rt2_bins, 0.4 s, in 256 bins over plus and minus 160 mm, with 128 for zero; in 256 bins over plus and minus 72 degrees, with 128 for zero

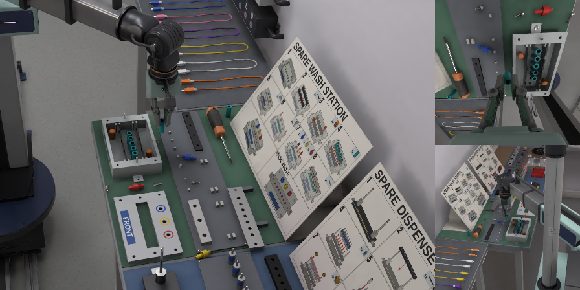R 541 487 107, 0 1 -100, 1 -100 -1, 13. Base. Camera 1760 216 1137, -71 25 -66, 25 96 9

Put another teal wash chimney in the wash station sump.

0 102 88 109 128 128 128 232 128 128 128
